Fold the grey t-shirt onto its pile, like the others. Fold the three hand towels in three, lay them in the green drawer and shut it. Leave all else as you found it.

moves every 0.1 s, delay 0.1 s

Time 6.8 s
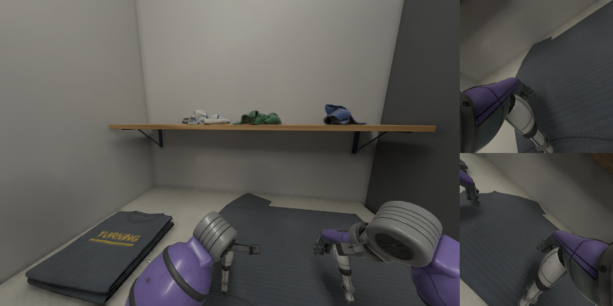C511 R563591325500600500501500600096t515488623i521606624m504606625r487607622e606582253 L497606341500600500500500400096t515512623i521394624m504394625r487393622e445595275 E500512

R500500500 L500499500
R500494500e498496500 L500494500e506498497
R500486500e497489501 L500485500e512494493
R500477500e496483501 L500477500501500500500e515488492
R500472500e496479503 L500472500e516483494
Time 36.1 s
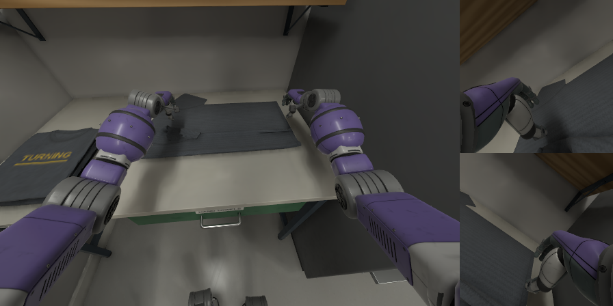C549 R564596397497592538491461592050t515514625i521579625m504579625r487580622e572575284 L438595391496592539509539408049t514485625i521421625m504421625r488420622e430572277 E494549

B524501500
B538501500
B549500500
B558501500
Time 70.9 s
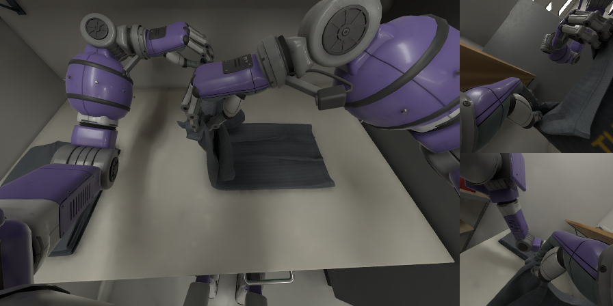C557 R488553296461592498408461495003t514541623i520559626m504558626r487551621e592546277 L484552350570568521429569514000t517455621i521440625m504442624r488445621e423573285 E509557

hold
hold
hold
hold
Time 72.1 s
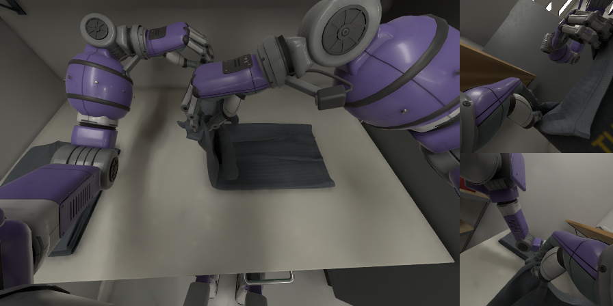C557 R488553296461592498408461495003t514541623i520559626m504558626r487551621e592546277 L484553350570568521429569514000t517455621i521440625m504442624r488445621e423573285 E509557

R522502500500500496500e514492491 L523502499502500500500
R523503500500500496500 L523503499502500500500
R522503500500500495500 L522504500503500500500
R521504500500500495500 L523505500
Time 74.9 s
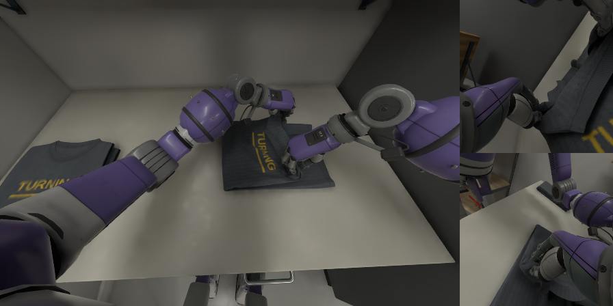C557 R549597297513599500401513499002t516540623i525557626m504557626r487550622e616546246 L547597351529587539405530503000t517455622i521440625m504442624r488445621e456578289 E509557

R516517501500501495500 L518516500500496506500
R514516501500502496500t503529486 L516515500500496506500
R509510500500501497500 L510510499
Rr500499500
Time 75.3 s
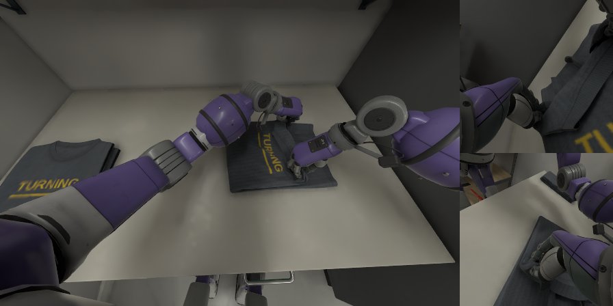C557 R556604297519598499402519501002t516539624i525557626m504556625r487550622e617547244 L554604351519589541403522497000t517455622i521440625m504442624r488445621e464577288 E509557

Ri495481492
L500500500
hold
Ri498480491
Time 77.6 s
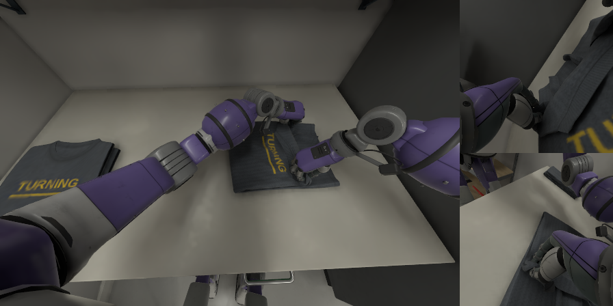C557 R559608296521598499402521502009t514535624i521559625m504558625r487556621e618547242 L558607352524588541404527499003t516459623i521442625m504441625r488442621e467577287 E509557

R503500500i500504500r500509500 L503500501t500507501i500497500m500498500r500497500
R503500500500500499500t501489500i500507500m500511500r500514500 L503499500500501499500t500510501i500493500m500493500r500493500
R503501500500500499500t500497500i500502500m500507500r500509500 L503500500t500505500i500498500m500498500r500498500
R503501501500500499500t500496500i500506500m500510500r501511500 L504501500t500510500i500493500m500493500r500494500
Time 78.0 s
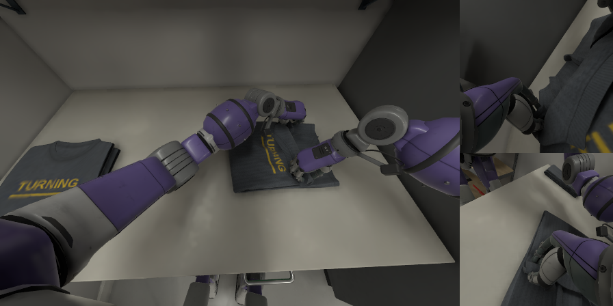C557 R560608296522597499403522502024t515527624i521565625m504566625r488567621e618547241 L559607352525588540404528499021t515472624i521436625m504436625r488435621e467576288 E509557

R504501501500500499500m500508500r501508500 L504500501501500499500t500505500i500498500m500498500r500498500e500496503
R505500501500500499500t500495500i500507500m500510500r501509500 L505500500t500509499i500493500m500493500r500493500e498495504
R505500500500500499500t500496500i500505500r500506500 L504500501500500499500t500505500i500497500m500497500r500497500e499495504
R505501500500500499500t500494500i500508500m500507500r500506500 L504501500t500509499i500493500m500493500r500493500e502497503
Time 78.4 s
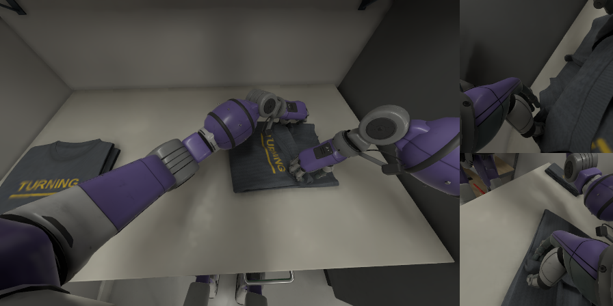C557 R562608296524597499403524502036t515523624i521571625m504576624r488578621e618546241 L561607352526587541404529500034t515480624i521430625m504430625r488430622e468575289 E509557

R505501501500500499500t500496500m500505501r499504500 L505500501500501499500t500507500
R508501501500501499500i499505500m500503501r499502500 L508500500501501498500
R512500501500502499500m499501501r499500501 L511500500502500498500i500499500e505497501
R517501501500502498500m499499501r499498501 L516501500503500498500t500501500e508493503
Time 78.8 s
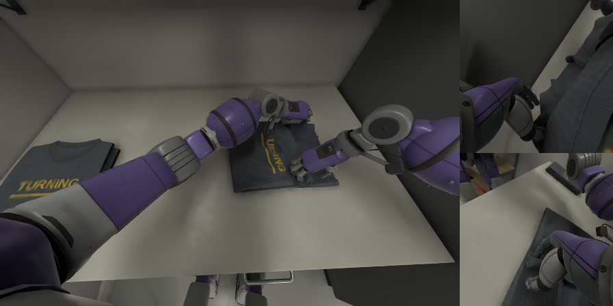C557 R564608296525597499403525502048t515518624i521579625m504582625r488583621e618546240 L563607352528587541405530501049t515488624i521424625m504424625r488423622e469574289 E509557

R520501502500502498500i500499500m500497501r500497501 L520500501503500497500t500498500e511489505
R524501503499502499500i500498501m500496501r500496500 L524501500503500497500t500497500e516487504
R527501503499503499500m500495500r500496500 L526500500503500497500t500496501e520486503
R528501503500503498500i501497501m500496500 L527500500503500498500t500496501e523485502
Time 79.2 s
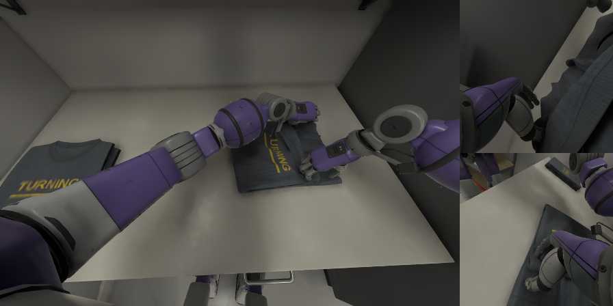C557 R572608297526596498404526505048t515517624i520579625m504580626r487580622e620544238 L571608353531584544406534502049t515488624i521424625m504423625r488423622e474570291 E509557

R526500502m500496500r500498500 L525500500502500498500t500496501e523485500
R524500503500502498500i501498500 L523500500503500497500t500496500e523486499
R521500503500503498500i500498499m501498499 L521500500503500497500t500496500e521487497
R515501502 L515501500503500498500e516492497
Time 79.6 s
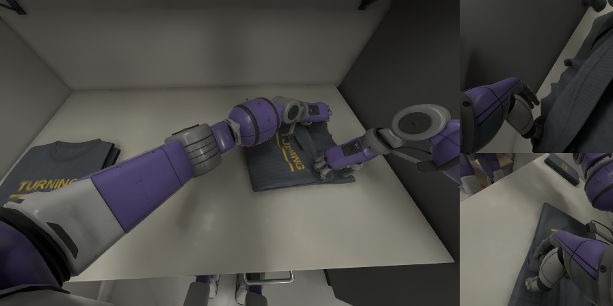C557 R583608298528596497404528508044t515517624i521577626m504576626r487577622e621542235 L581608353534581548407537503045t515484625i521424625m504423625r488423622e483564291 E509557

R510500501500503499500 L510499500503500498500e509496497
R506497499501507502500 L504496499t500499499e501497501
R503494498502511505500m500501500 L501493498e495496505
R501489495502513506500i500501500 L499489497e489494509
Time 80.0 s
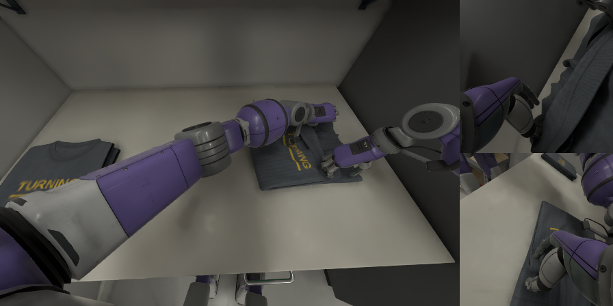C557 R588608298528596496405528514043t515517624i521575625m505575625r487577622e622541233 L586607353536579550408539504043t515481625i521424625m504423625r488423622e487561290 E509557

R500484494502514506500 L499485496e486493512
R499478492502515507500 L497480495t500501500e483492513
R498476490502514507500 L495478493e481493512
R497474489502514507500 L493475493e479493512
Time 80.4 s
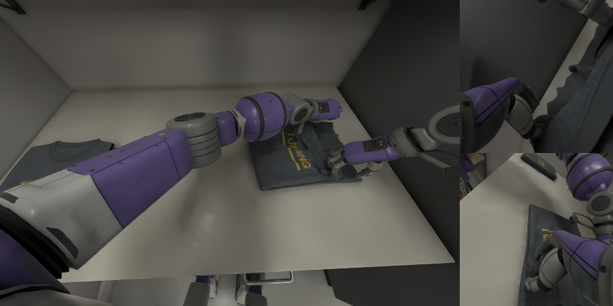C557 R587601296518598494408519533044t515517624i521576625m505576625r487577622e624536225 L585601351536579551408539504043t515481624i521424625m504423625r488423622e482559294 E509557

R496474489502513507500 L491476494e480493511
R497483493501508504500 L494484496e487495507
hold
hold
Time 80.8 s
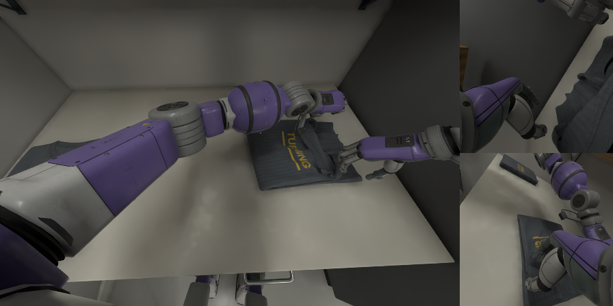C557 R586592292509599495413510549044t515517624i521576625m505576625r487577622e625529216 L583592349536578551408539504043t515482624i521424625m504423625r488423622e475556299 E509557

L500500501
hold
hold
hold
hold
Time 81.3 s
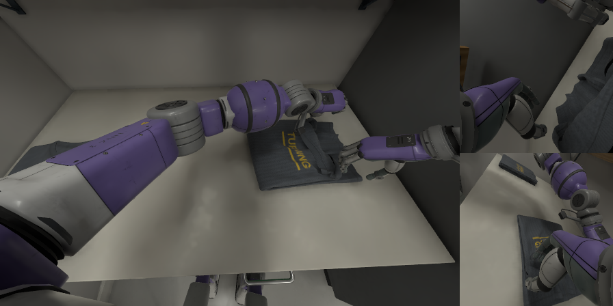C557 R586592292509599494413511549044t515517624i521576625m505576625r487577622e625529216 L582592349536579550408539504043t515482624i521424625m504423625r488423622e475556299 E509557

hold
Re499503498
hold
Re499506498
Re499510498
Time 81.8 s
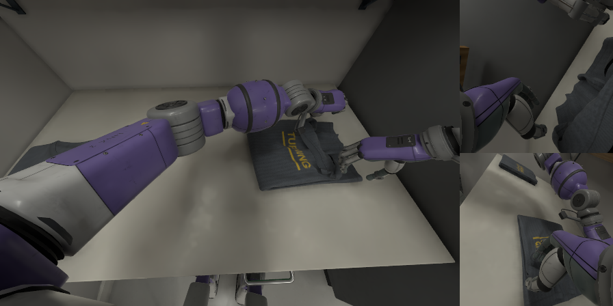C557 R586592292509599495413511549044t515517624i521576625m505576625r487577622e625530216 L582592349536579550408539504043t515482624i521424625m504423625r488423622e475556299 E509557

hold
Re499510498
Re498514499
Re498516497
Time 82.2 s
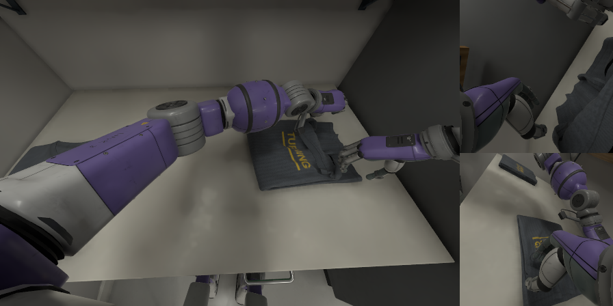C557 R586592292509599495413510549044t515517624i521576625m505576625r487577622e625534215 L582592349536579550408539504043t515482624i521424625m504423625r488423622e475556299 E509557

Re497520497
R499500500e495527497
Re492534499
R500500500500500500500e488540501
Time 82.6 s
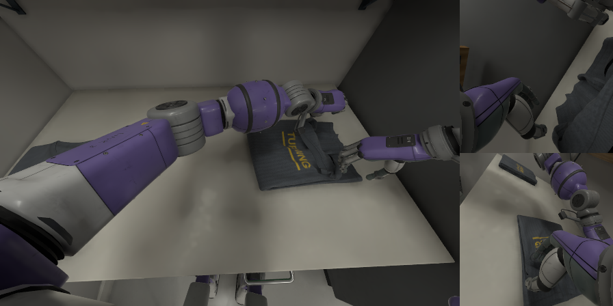C557 R586592292509599495413510549044t515517624i521576625m505576625r487577622e623542215 L582592349536579550408539504043t515482624i521424625m504423625r488423622e475556299 E509557

Re485542503
Re482543506
Re485533506
hold
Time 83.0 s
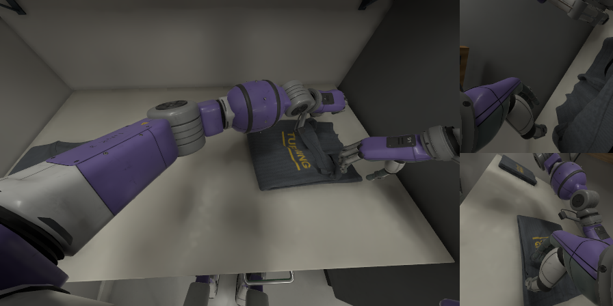C557 R586592292508600495413510549044t515517624i521576625m505576625r487577622e617559215 L582592349536579550408539504043t515482624i521424625m504423625r488423622e475556299 E509557

hold
hold
B500501499
B493499491
B478497476
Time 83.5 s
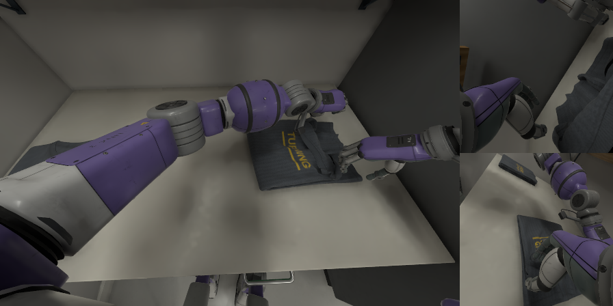C557 R586592292509599495413510549044t515517624i521576625m505576625r487577622e615562216 L582592349536579550408539504043t515482624i521424625m504423625r488423622e475556299 E509557

B464495460
B457494453
B462494458
B477496475
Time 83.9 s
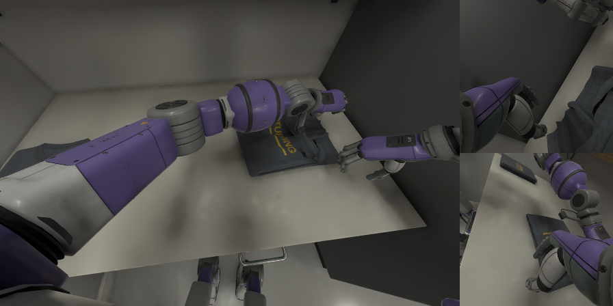C557 R586592292509599495413510549044t515517624i521576625m505576625r487577622e615562217 L583592349536579550408539505043t515482624i521424625m504423625r488423622e475556299 E509557

hold
hold
hold
hold
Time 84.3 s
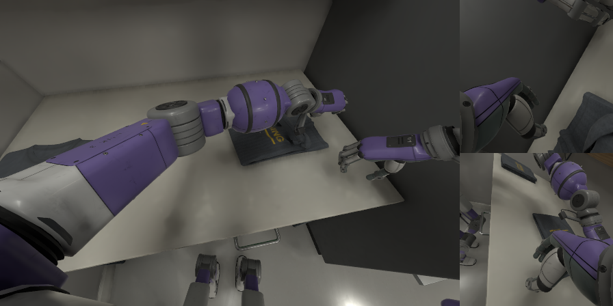C557 R586592292509599495413510549044t515517624i521576625m505576625r487577622e616562216 L582592349536579550408539504043t515482624i521424625m504423625r488423622e475556298 E509557

hold
hold
hold
R490500505501506501500t500499500i500501500m499502500r500501500 L490500504498499501500t500502500i500499500m500499500r500499500e492494505
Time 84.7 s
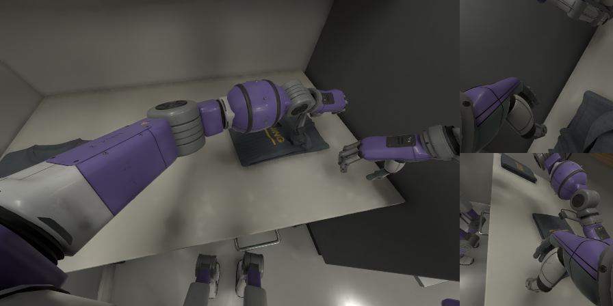C557 R586592292509599495413510549044t515517624i521576625m505576625r487577622e616562216 L582592349536579550408539504043t515482624i521424625m504423625r488423622e475556299 E509557

R481500509501512501500t500498500i500502500r500502500 L481499508496499503500t500503500i500498500m500498500r500498500
R475499511502515501500m500502500 L475499511495498503500
R476499511502515501500t500498500i500502500m500502500r500502500 L475500510494498503500t500502500i500498500m500498500r500498500
R476500510502515501500i500502500 L475500509495498504500
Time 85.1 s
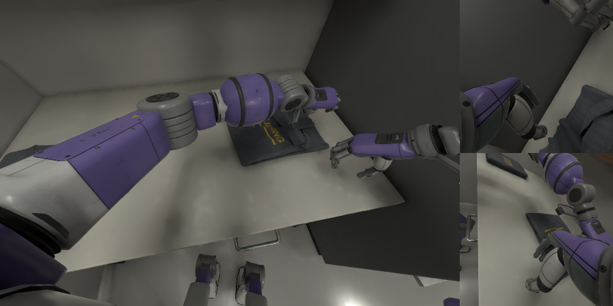C557 R579592295507600495421509560047t515516624i521578625m504578625r487579622e614565218 L576592351533582548407537501047t515484624i521422625m504422625r488422622e470553301 E509557

R476500510501515501500t500498500i500502500m500502500r500502500 L475499509495499504500t500502500i500498500m500498500r500498500
R476500511502515501500 L475500509495499503500
R476500511502515501500t500498500i500502500m500502500r500502500 L475500510494498503500t500503500i500498500m500498500r500498500
R476500510502515501500t500498500 L475500510495498504500
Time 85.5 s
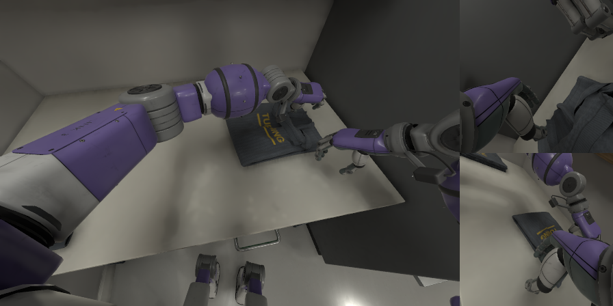C557 R570592299505600495435507576051t515514624i521580625m504580625r487580622e611569221 L566592355528586542405532497051t515486624i521420625m504420625r488420622e463551304 E509557

R476500509502515501500t500498500i500502500m500502500r500502500 L475499509495498504500i500498500m500498500r500498500
R475500510502515501500t500498500 L474499509495498504500
R476500510502515501500t500498500i500502500m500502500r500502500 L474499509495498503500t500502500i500498500m500498500r500498500
R476500510502515501500 L474500509495499503500
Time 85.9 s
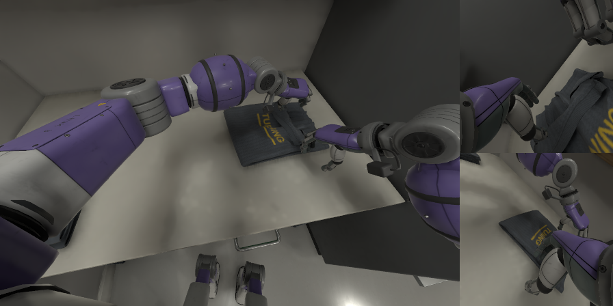C557 R559592303503600497453504588055t515512624i521581625m504582625r487582622e606575227 L555592359522590537404527492055t515488624i521418625m504418625r487418621e456549305 E509557

R475500509502515502500t500498500i500502500m500502500r500502500 L474500509494498503500t500502500i500498500m500498500r500498500e486493503
R476500509501514501500i500502500 L474500509494498504500
R476500509501514501500t500498500i500502500m500502500r500502500 L474500508495498504500t500502500i500498500m500498500r500498500
R475500509501515500500 L473500509494499503500
